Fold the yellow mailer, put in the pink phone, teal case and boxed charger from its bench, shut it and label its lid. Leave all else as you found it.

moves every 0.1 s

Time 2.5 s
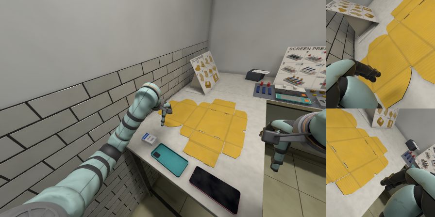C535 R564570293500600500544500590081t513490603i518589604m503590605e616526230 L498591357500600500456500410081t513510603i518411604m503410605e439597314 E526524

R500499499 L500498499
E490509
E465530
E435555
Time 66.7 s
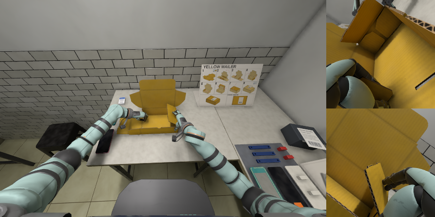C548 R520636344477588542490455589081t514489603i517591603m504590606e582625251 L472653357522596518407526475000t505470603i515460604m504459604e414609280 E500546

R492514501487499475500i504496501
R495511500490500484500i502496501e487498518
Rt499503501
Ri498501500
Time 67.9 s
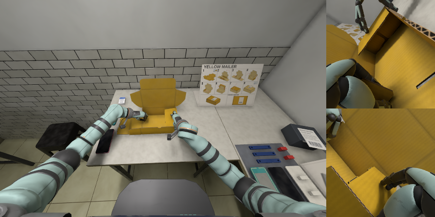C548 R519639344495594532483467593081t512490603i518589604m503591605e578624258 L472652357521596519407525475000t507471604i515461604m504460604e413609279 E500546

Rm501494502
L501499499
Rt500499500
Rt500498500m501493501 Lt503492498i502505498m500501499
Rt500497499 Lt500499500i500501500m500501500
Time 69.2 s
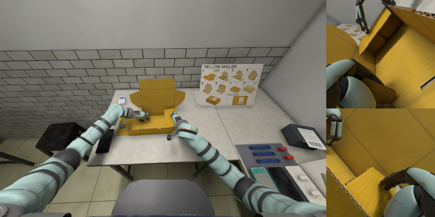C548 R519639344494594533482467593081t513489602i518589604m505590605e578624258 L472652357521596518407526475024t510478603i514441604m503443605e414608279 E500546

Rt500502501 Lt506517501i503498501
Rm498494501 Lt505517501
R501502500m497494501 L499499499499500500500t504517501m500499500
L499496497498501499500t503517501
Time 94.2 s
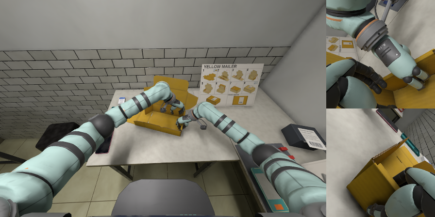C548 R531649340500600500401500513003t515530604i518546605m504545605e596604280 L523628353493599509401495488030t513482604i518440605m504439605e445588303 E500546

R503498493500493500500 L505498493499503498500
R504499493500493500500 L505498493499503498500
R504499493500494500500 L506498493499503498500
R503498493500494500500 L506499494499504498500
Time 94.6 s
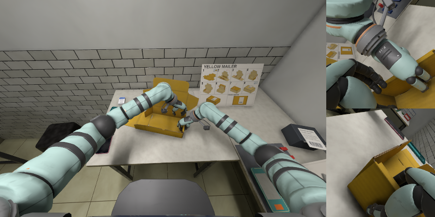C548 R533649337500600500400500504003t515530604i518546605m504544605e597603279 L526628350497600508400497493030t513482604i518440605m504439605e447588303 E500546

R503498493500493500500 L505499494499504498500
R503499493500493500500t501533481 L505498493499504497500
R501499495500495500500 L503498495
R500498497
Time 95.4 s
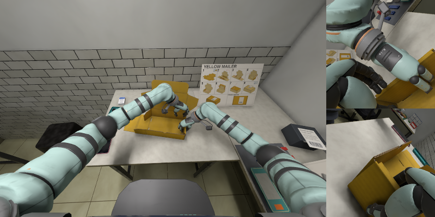C548 R534649335499600500400499495003t515530604i518546605m504544605e598603279 L528628349500600507400500498030t513482604i518440605m504439605e448589302 E500546

R499499499500506497500t499531484i498479489m500490495 L503504500500506500500
R499499498500511494500t498527487i498482491m500492496 L507509502500512500500
R500499498500513493500t497524489i498484492m501493496 L508510502500512500500
R500500499500512493500t498522490i499486493e499501499 L506509501500509500500
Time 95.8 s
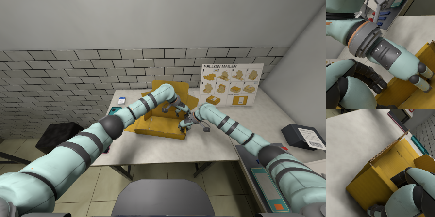C548 R534649335508600499401508512004t513529604i520545605m504545605e600602279 L531632350501600506401500513030t513482604i518440605m504439605e454588302 E500546

R499500499500507496500t498521491i498488494 L502507500
R499501498t498521492i496491496m500493497 L499505499501501500500
R499501499500500499500t499520492m499494497 L498505499
R499502499 L498507499
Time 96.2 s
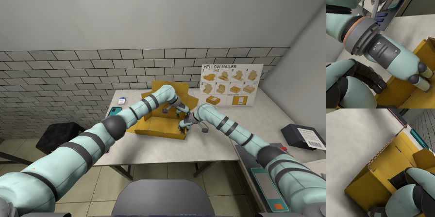C548 R534650335511599499402511516004t512528604i518545604m503545605e599603279 L532634350502600507401501515030t513482604i517441604m504439605e457588303 E500546

R499502500499500500500t500519493 L497510499
R500503500 L497512500i501498501
R499503500 L498512500i501496502
R499503500 L497513500i501494502
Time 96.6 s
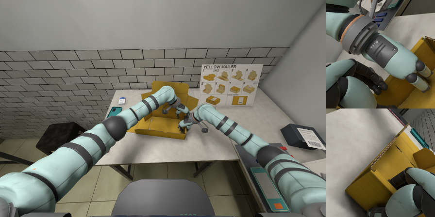C548 R535650336510599498402511516004t511528604i517545604m503545605e599603280 L532636351503600507401502515026t513482604i518445604m504442603e458588303 E500546

Rt501518493i499492496 L496512500i501492502m500496502
R500503500i500492497 L495512500i501491502m500496503
L495511500i501490501m500495504
Lm500495505
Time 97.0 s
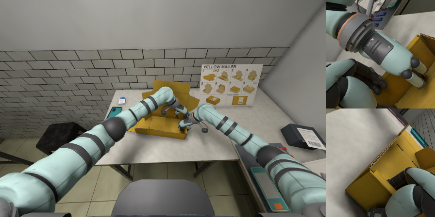C548 R535650336510599498402511516005t512527604i518544604m503545604e599603280 L531637351503600507401502515029t513482604i518439606m503442604e457589302 E500546

Li500493500
Lm500494503
Rt502524491i498491496 L500505499
R500502500501500503500t504534483i498484492m501491496 L499496497
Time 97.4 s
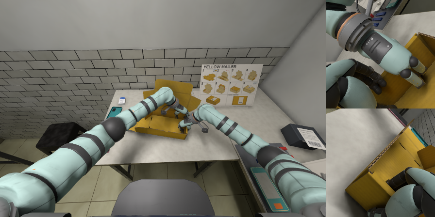C548 R535650336510600498402510516004t512527604i517544604m503544604e599603279 L530637351503600507401502515032t513482604i518436606m503440606e456589302 E500546

R501501500501500505500t505537480i498482490m501489495 L497486495i500498500m500495502
R501500500501500506500 L497478493i500500501
R501500500501499505500i499481489m503488493 L494476493i500501500m500501499
R501500502501496504500m504487493 L487482493500497500500i500504500m500503498
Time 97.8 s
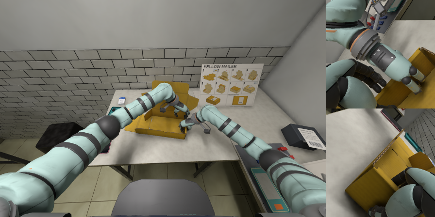C548 R535650335501600500401501515003t512529604i518545605m501545605e600604276 L528628348501600507401500514033t513482604i518436606m503437607e451588303 E500546

R500500503500493503500 L479490493500493499500m500503498
R499500505500492501500 L473496493499491499500
R499500506500491500500 L471498493499491499500
R500501506500491500500 L470499494500491499500
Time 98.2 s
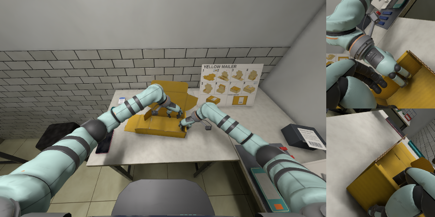C548 R535650338500600500400500503003t513530604i518546605m501545605e598603279 L517627345502600508400502501031t513482604i518439606m503439605e438592301 E500546

R500500506500491500500 L471499493500491499500
R500500506500491500500t503533481i498478488m503487492 L471499493500491499500
R500500505500492500500 L471499494499490499500
R500500503500495500500 L472499493499490499500
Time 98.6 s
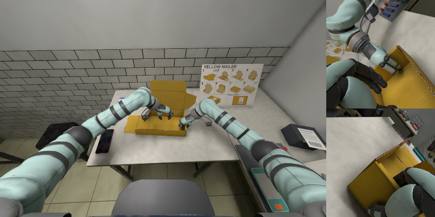C548 R535650341500600499400500491003t514530604i518546605m505545605e595601283 L504627342502600508401503486031t513482604i518439606m503439605e424595296 E500546

Rm500488493 L472499493500491499500
L471499493500491499500
L473499494500491499500
L484499496
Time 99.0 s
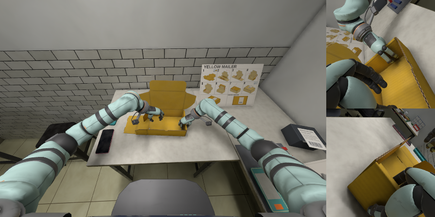C548 R535650341500600500400500491003t514530604i518546605m501544605e595601284 L492627340503600509404505473031t513482604i518439606m503439605e412597289 E500546

L495499498500498500500
hold
Rt501533482m503487492
hold
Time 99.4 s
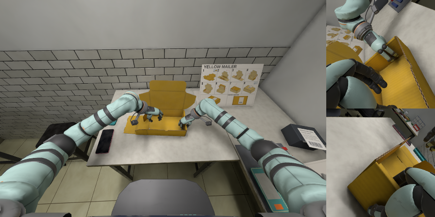C548 R535650341500600500400500491003t514530604i518546605m503545605e595601284 L492627340503600508404505472031t513482604i518439606m503439605e411597288 E500546

hold
R500505499500503500500m500488493 L478502503500499499500t500501500i500499499m500499500e488503491
R501510499500507500500 L456505507500498498500e475502481
R501514499500509500500t504533482m499488494 L449509508500498498500i500499500e473500479
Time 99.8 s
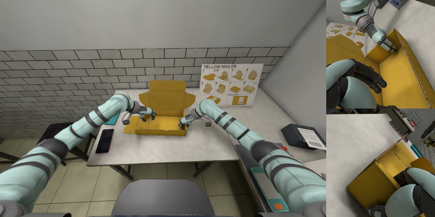C548 R535650342500600500400500498003t513530604i518546605m505545605e595602284 L480628342505600509405507470032t513483604i518438605m503438605e405598285 E500546

R501518500500508500500 L451513509500498497500e478500480
R502517500500505499500 L456521511498498497500e485504482
R502513499 L462528513496498498500
L473530518496499498500
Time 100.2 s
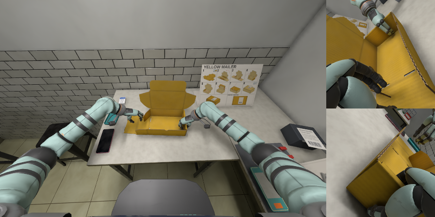C548 R536652342500600501400500505003t513529604i518544604m507545604e596603282 L462639348509599505406510468033t513483604i518438606m503438605e399599278 E500546

L485526525
L500519529
L514511527502500502500
L526503514505498503500
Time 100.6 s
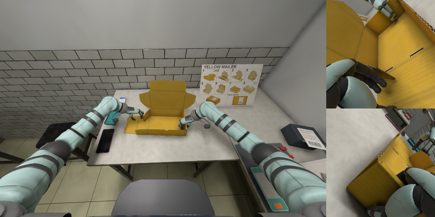C548 R536652342500600501400500505003t513529604i518544604m507545604e596603282 L463647358509599506406510467033t513483604i518438606m503438605e407601284 E500546

L533498498508495504500
L535497490509491504500
L536498491510489504500
L537499499510490504500
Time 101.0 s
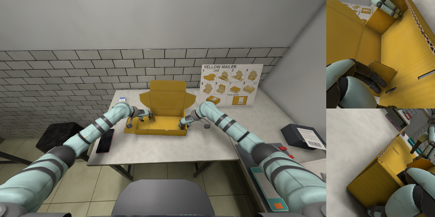C548 R536652342500600501400500505003t513529604i518544604m507545604e596603282 L478646356501598520411510456033t513483604i518438606m503438605e410605282 E500546

L535499507509491504500
L522500507505494503500
L508499504
Lm500499500
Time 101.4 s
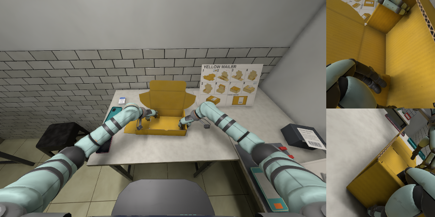C548 R535652342500600501400500505003t513529604i518544604m507545604e596603282 L485646358497597526414510451033t513483604i518438606m503438605e417608282 E500546

L497498499
L486493490499502499500
L474486481497504498500e470495486
L468476477497507499500e464489485
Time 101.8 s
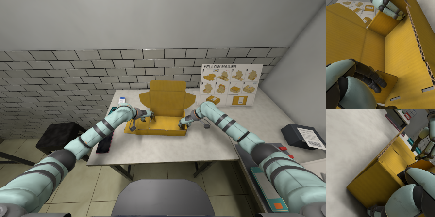C548 R535652342500600501400500505003t513529604i518544604m507545604e596603282 L477642352499597524412511454033t513483604i518438606m503438605e410607279 E500546

L468469476498508500500
L472471472498506500500
L477479467497504499500
L482489459495500498500
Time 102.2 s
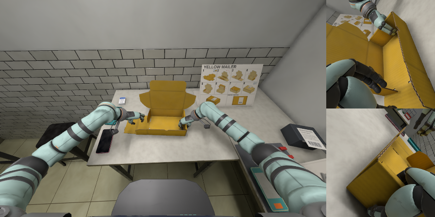C548 R536652342500600501400500505003t513529604i518544604m507545604e596603282 L465631338502598522409511460033t513483604i518438606m503437605e395601271 E500546

L485497452493497498500
L487501449492496498500
L489502453493496498500e481495464
L494501471495497499500
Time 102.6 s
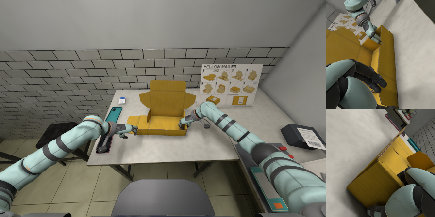C548 R536652342500600501400500505003t513529604i518544604m507545604e596603282 L460632318504599513412510454033t513483604i518438606m503437605e384598256 E500546

hold
L501500500
hold
L501503501499501500500
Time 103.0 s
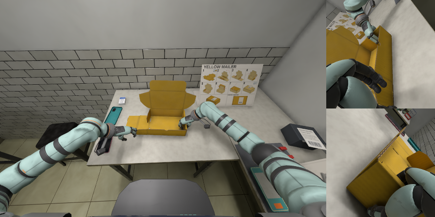C548 R536652342500600501400500505003t513529604i518544604m507545604e596603282 L460632316504599512412509454033t513483604i518438606m503437605e383597254 E500546

L502519501496505500500
L503534503494508499500
L502535510494507499500
L502528516496506499500
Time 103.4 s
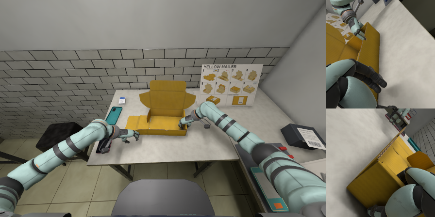C548 R536652342500600501400500505003t513529604i518544604m507545604e596603282 L460646319506600503408507462033t513483604i518438606m503437605e386600256 E500546

L500515521500505500500e512507513
L497505524503505500500e509504513
L497500526504506499500e508501516
L500498528503508499500e510500519
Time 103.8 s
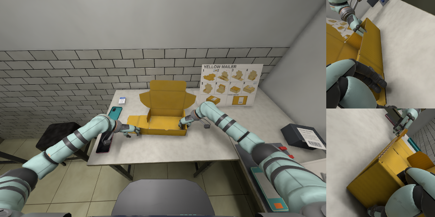C548 R536652342500600501400500505003t513529604i518544604m507545604e596603282 L459648329508599506405510471033t513483604i518438606m504437605e391602263 E500546

L507496530502509497500
L514496530501510495500
L523498525499507496500
L529499518498503499500
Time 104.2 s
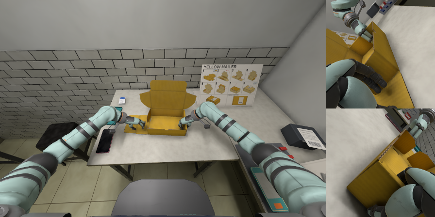C548 R536652342500600501400500505003t513529604i518544604m507545604e596603282 L467648340515599505403515483033t513483604i518438606m504438605e399603274 E500546

L533499508499501502500
L535498499500501504500
L533498492499505504500
L529498488497508502500
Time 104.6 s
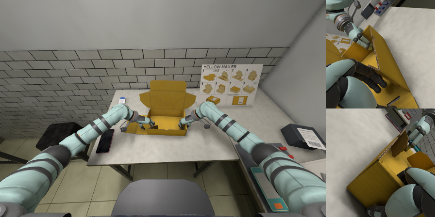C548 R536652342500600501400500505003t513529604i518544604m507545604e596603282 L481647339510599502401510489033t513483604i518438605m503437605e407603281 E500546

L518498491498506500500
L507499496499502500500
L501499500
L498499502500499500500
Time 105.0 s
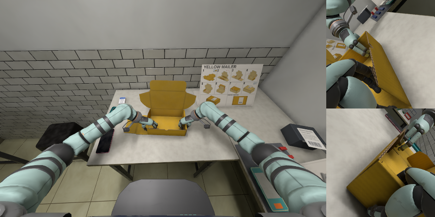C548 R536652342500600501400500505003t513529604i518544604m507545604e596603282 L484647337510599500401510492033t513483604i518438606m503437605e409603283 E500546

L487499507500492500500
L475499512500485500500
L471498513500482500500
L472498511500481500500i499500499
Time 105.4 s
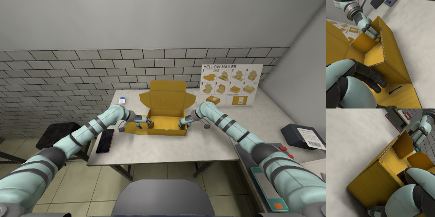C548 R536652342500600501400500505003t513529604i518544604m507545604e596603282 L473647342510599503405510470033t513483604i518438605m503437605e404603279 E500546

L474498508500481501500
L476498505500481501500i500499500
L477498504500481500500i500500501
L477498504500481501500e490503484
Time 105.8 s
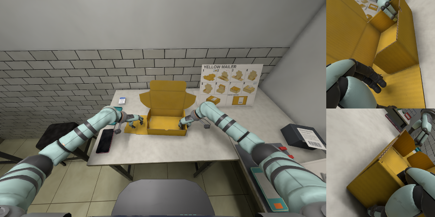C548 R536652342500600501400500505003t513529604i518544604m507545604e596603282 L462646344509599505418510444033t513483604i517437605m503437605e397602272 E500546

L478498504499481502500
L479499505498481502500
L480500505497482502500
L481501505497482502500
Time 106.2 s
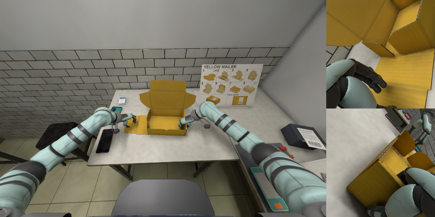C548 R536652342500600501400500505003t513529604i518544604m507545604e596603282 L452646346505600504437506422033t513483604i517438606m503437605e394602268 E500546

L482501506496482503500
L481501507496482503500
L481501507496482503500
L481501506495482503500
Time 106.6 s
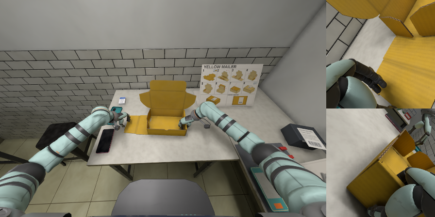C548 R536652342500600501400500505003t513529604i518544604m507545604e596603282 L443647348501600498461498408033t513483604i517438606m503437605e394603267 E500546

L481501506495482503500
L483501506496483503500
L490500504498489502500
hold
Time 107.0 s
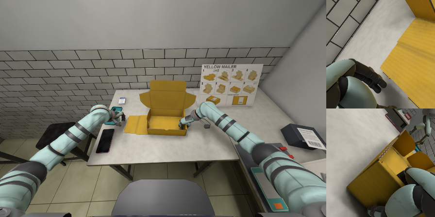C548 R536652342500600501400500505003t513529604i518544604m507545604e596603282 L437647350499600493481493402033t513483604i517438606m503437605e394603267 E500546

hold
hold
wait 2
L503499502
hold
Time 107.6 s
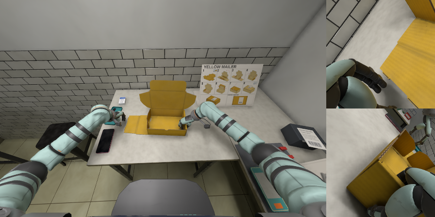C548 R536652342500600501400500505003t513529604i518544604m507545604e596603282 L437647350499600493480493402033t513483604i517438606m503437605e395603268 E500546

L502500502
hold
hold
L501500501
L500507500
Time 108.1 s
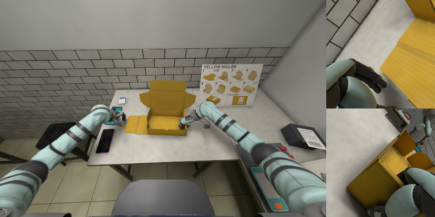C548 R536652342500600501400500505003t513529604i518544604m507545604e596603282 L437647350499600493480493402033t513483604i517438606m503437605e395603268 E500546

L499514500500501500500
L502512500
L504506500
L506502501
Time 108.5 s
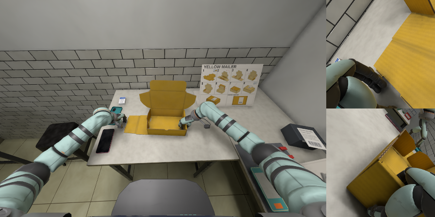C548 R536652342500600501400500505003t513529604i518544604m507545604e596603282 L438652350499600493479493402033t513483604i517438606m503437605e396605267 E500546

L508500501
hold
hold
Li502499499
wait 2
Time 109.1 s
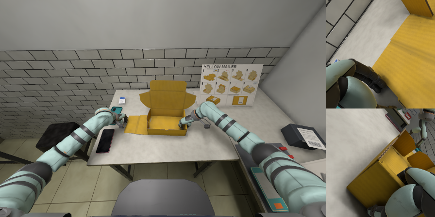C548 R536652342500600501400500505003t513529604i518544604m507545604e596603282 L439653350498600493480493402033t513483604i517438605m503437605e397605268 E500546

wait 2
L503499500500500499500i502499501
L503498500500500496500
L503498499503498491500
L502499499506496486500
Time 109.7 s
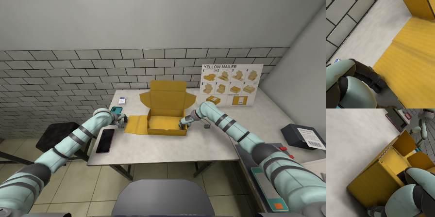C548 R536652342500600501400500505003t513529604i518544604m507544604e596603282 L439652350505600495481496402033t513483604i517438605m503437605e396606265 E500546

L502499498507495481500
L502498498506493479500
L502498498506492478500
L503499498506492479500i502498500
